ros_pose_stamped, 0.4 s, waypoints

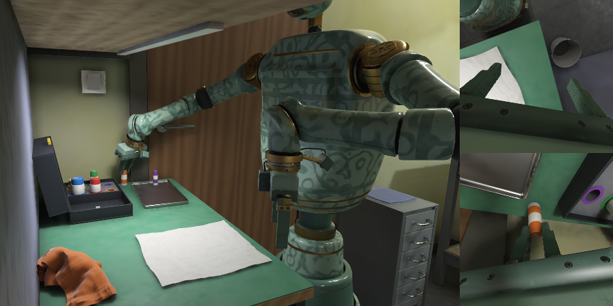R 438 -594 59, 21 -40 -89, 89 46 1, 19. L 347 250 128, 1 -1 -100, 55 84 0, 110. Base. Camera 764 761 404, -50 -85 -19, -86 50 3
right_pose: {position: {x: 0.4382, y: -0.5940, z: 0.0592}, orientation: {x: 0.506, y: 0.831, z: -0.117, w: 0.201}}
right_gripper: {position: 0.0189}
left_pose: {position: {x: 0.3466, y: 0.2497, z: 0.1276}, orientation: {x: 0.287, y: 0.958, z: -0.003, w: 0.004}}
left_gripper: {position: 0.1100}
base: {forward: 0.0000, left: 0.0000, turn_left: 0.000}

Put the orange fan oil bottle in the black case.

right_pose: {position: {x: 0.4406, y: -0.5905, z: 0.0659}, orientation: {x: 0.502, y: 0.833, z: -0.117, w: 0.201}}
right_gripper: {position: 0.0129}
left_pose: {position: {x: 0.3466, y: 0.2498, z: 0.1276}, orientation: {x: 0.287, y: 0.958, z: -0.003, w: 0.004}}
base: {forward: 0.0000, left: 0.0001, turn_left: 0.000}
